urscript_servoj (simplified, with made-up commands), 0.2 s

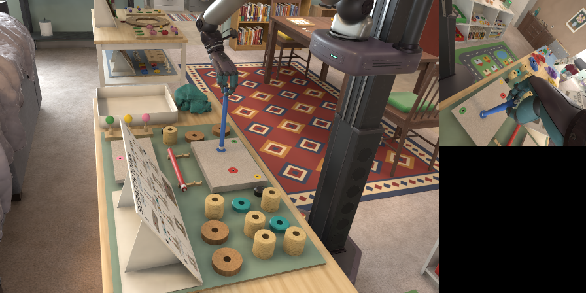R joints -11 68 -45 92 -113 -84 7, 453 -67 281, 0 -1 -100, -34 94 0, 10, tips 13 33 124, 24 58 125, 6 58 124, -10 42 56, -22 41 51. Torso joints 938. Base. Camera 881 1063 773, -30 -81 -51, -95 31 8
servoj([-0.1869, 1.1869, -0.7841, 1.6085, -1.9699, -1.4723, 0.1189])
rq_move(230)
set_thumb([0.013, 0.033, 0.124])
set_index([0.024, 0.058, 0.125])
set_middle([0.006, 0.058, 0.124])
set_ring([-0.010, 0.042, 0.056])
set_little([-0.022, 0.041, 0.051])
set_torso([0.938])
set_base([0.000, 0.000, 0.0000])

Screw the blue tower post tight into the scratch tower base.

servoj([-0.1535, 1.1104, -0.7637, 1.8324, -1.6320, -1.3193, 0.3778])
rq_move(255)
set_thumb([0.017, 0.046, 0.120])
set_index([0.023, 0.053, 0.123])
set_middle([0.005, 0.053, 0.122])
